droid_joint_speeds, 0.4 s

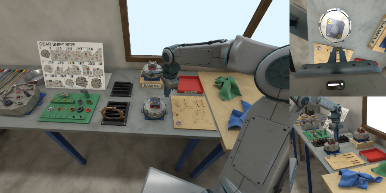R joints 11 30 55 99 -27 65 -73, 489 240 133, 0 0 -100, 82 58 0, 9. Torso joints 425. Base. Head 21 46. Camera -1 178 617, 65 24 -72, 35 -94 0

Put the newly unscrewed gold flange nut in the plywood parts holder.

[0.00, -0.13, -0.44, 0.10, 0.25, -0.19, 1.45, 1.00, -0.001, 0.000, 0.000, 0.000, 0.00, 0.00]
